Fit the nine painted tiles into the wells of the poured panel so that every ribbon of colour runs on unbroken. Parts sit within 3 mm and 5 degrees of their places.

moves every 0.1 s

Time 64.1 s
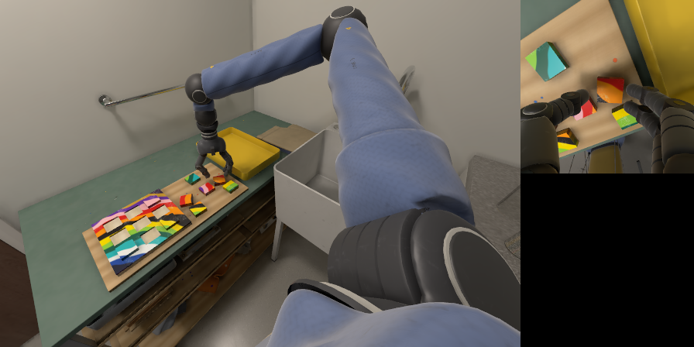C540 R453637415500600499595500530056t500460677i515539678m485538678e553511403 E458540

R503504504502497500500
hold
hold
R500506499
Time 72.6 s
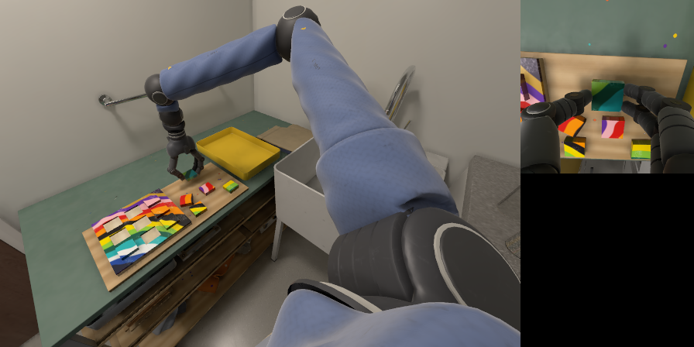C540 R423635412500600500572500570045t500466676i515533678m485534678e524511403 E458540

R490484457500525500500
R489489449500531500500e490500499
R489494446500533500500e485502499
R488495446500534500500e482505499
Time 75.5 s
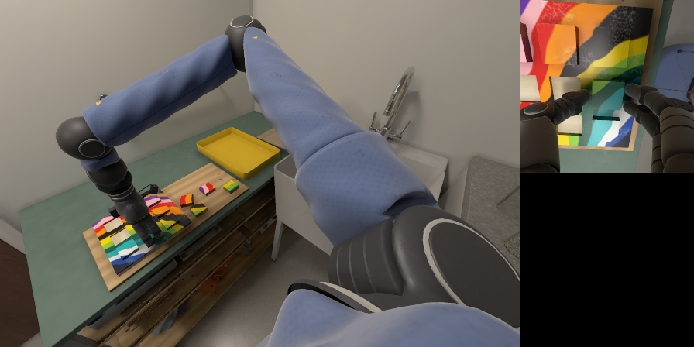C540 R407640344500600500573500431055t500461677i515538678m485538678e492516397 E458540

Ri500501500
Rt500499500
R500496498
R501493499
R502490500
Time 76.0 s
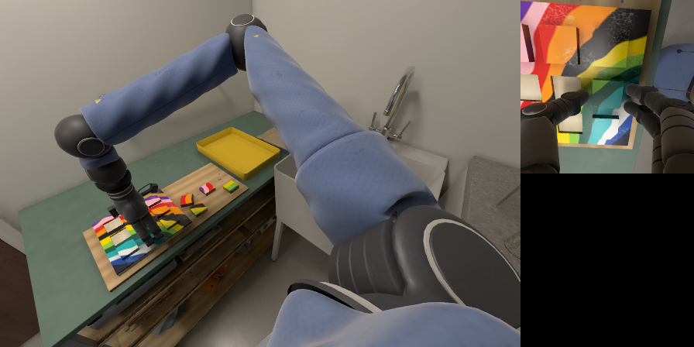C540 R408639344500600500573500431056t500460677i515538678m485539678e492515397 E458540

R504487503
R513484512
R523484522e534479504
R532488531500499500500e544473504
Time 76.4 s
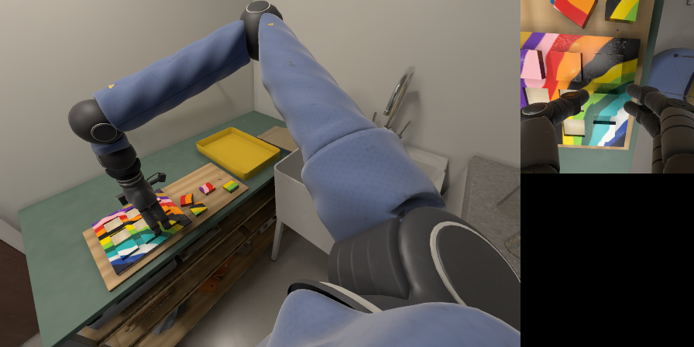C540 R415633351500600500573500431056t500460677i515538678m485539678e501509398 E458540

R538490536e552485508
R542493541500499500500e558498511
R544495544e559503510
R545497544e561506509
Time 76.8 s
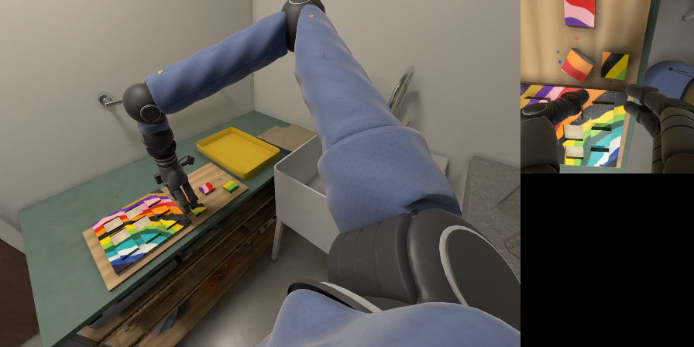C540 R434630369499600499574500433056t500460677i515538678m485539678e526505402 E458540

R545498544501499499500e558508506
R545501543501499499500e555508503
R544502543501499499500
R543505543
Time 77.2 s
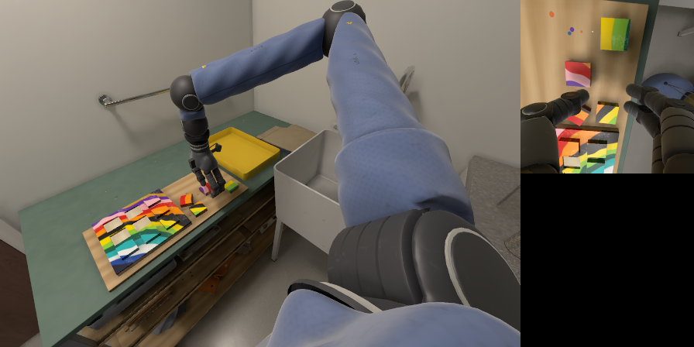C540 R453632389500600499575500434056t500460677i515538678m485539678e551509403 E458540

R543509542501499499500e548516499
R536511534e538514498
R526510525e526513499
R514507514e514508500
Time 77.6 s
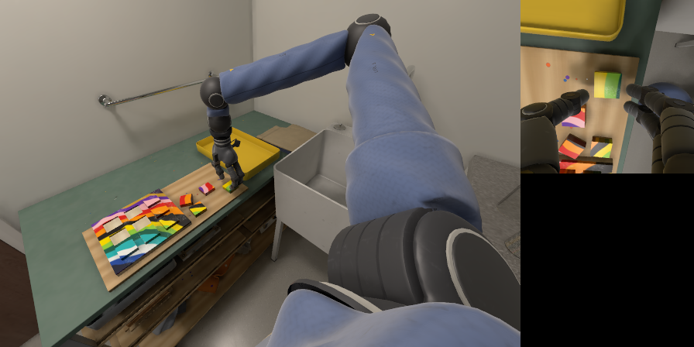C540 R467636402500600499575500434056t500460677i515538678m485539678e568515402 E458540

R505504505
hold
hold
hold
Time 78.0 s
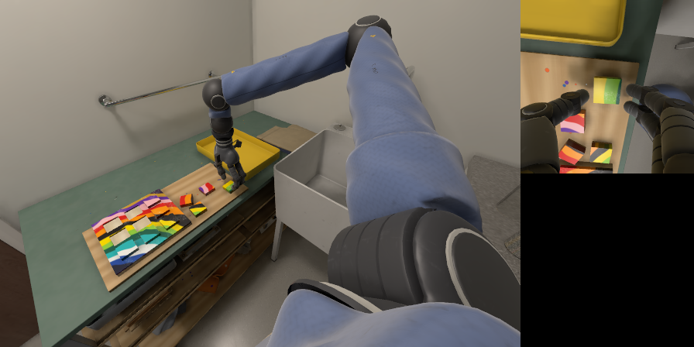C540 R468638403500600500575500434056t500460677i515538678m485539678e569516402 E458540

R500506498
R500513498
R499514498
R499510499t500504500i500496500m500496500
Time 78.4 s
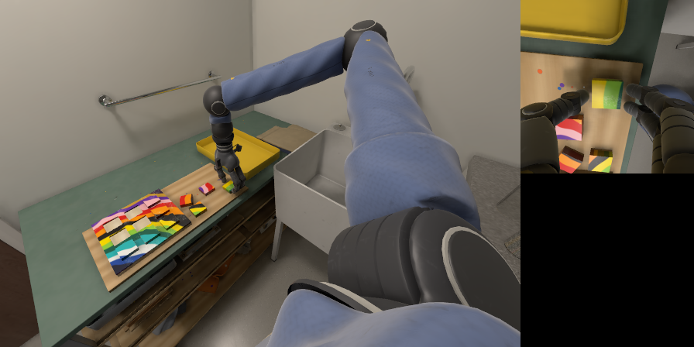C540 R468643403500600500575500434056t500460677i515538678m485539678e568518403 E458540

R500505499t500505500i500495500m500495500
R501502498t500505500i500495500m500495500
Rt500505500i500495500m500495500
Rt500501500i500495500m500495500
Rt500502500i500499500m500499500
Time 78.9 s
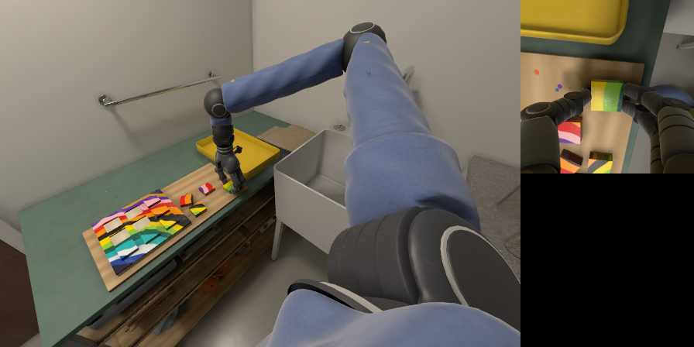C540 R468644403500600500575500434047t500464677i515533678m485533678e568519403 E458540

Rt500506498i500497499m500497499
R499498499t500510497i500494498m500494498
R499494499t500511497i500493498m500493498
R500489499i500492498m500492498
R499484497
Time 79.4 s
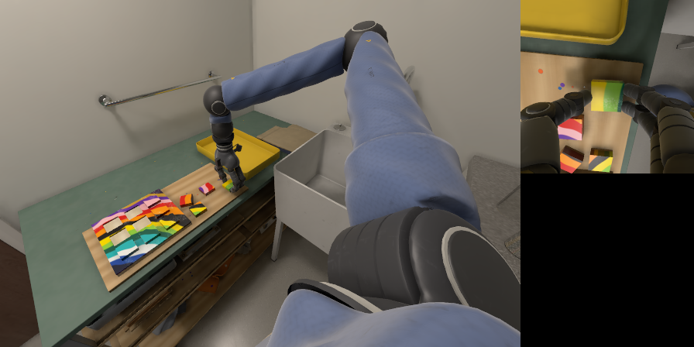C540 R468642403500600500575500434045t500465676i515533678m485533678e568519403 E458540

R496480495e500489497
R486478489
R474478481500500500500
R463483473
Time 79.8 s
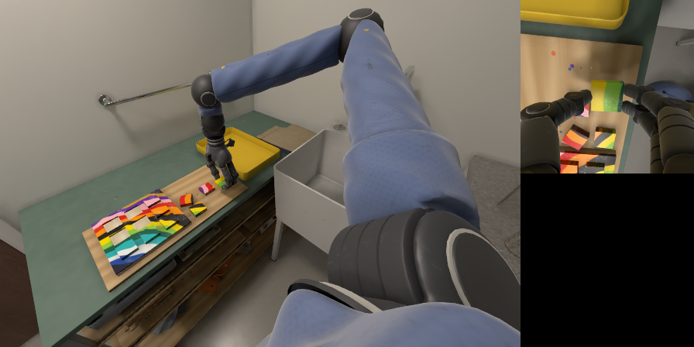C540 R460633397500600500575500434045t500465676i515533678m485533678e563513402 E458540

R456488468e455489503
R453492465500501500500e449488501
R452494464e447492500
R452496464e448495499
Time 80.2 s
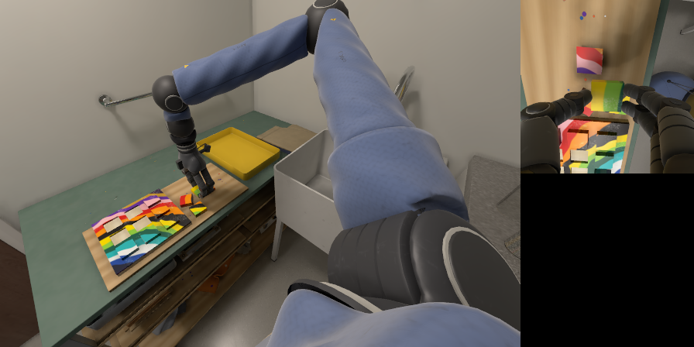C540 R439630383501600501575500434045t500465676i515533678m485533678e541507403 E458540

R452496464e447496496
R452497464499501501500e448498494
R452499464e448501493
R452500465e448502491
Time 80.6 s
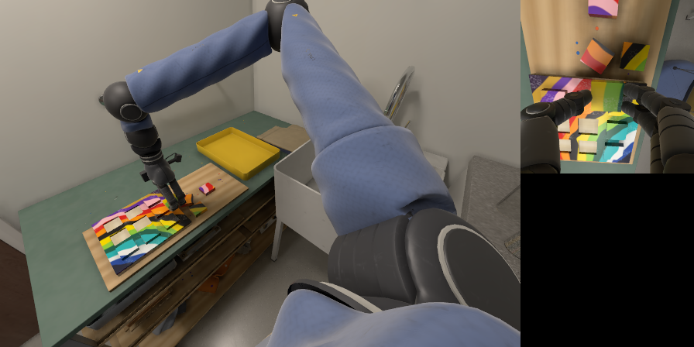C540 R418630368500600500574500433045t500465676i515533678m485533678e516505400 E458540

R452501465e447503488
R453502464500501500500e446505486
R453503464e448507485
R454507465e449509483
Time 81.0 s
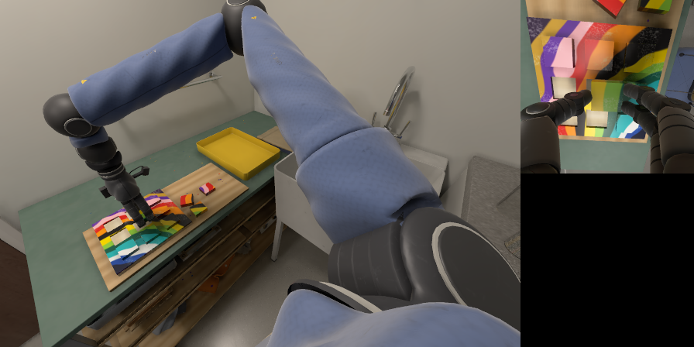C540 R397632353501600500573499432045t500465676i515533678m485533678e491506393 E458540

R456509467500501501500e454510483
R464508473
R475508481
R487505489
